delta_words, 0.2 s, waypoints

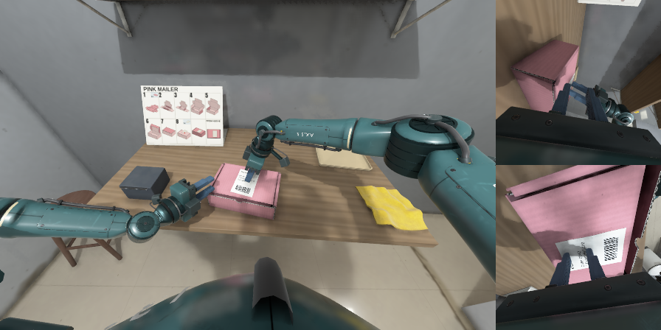R 6 426 430, -26 96 9, -26 2 -97, 29. L -123 399 360, 57 18 80, 9 -98 15, 30. Base. Head 6 41. Camera 517, 0 66 75, 100 0 0

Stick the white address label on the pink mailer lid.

R left 1 up 10 near 1 tipaway 0 open 1 L left 44 up 27 away 16 tipaway 0 open 10 B500500500
